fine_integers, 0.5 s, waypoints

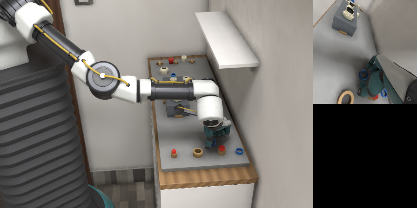R 424 -595 20, 1 0 -100, 85 53 0, 25, tips 17 19 107, 16 75 107, 6 43 74, -10 40 66, -21 39 59. Base. Camera -264 -1285 796, 47 70 -54, 81 -58 -3
42413,-59503,2013,15243,27393,24,2494,1661,1916,10672,1634,7479,10722,631,4342,7382,-995,4025,6593,-2111,3920,5945,0,0,0

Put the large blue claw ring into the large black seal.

42413,-59503,1213,15227,27391,-12,1993,1661,2416,10672,1634,6979,10822,633,4347,7335,-999,4026,6608,-2162,3925,5975,3,12,1
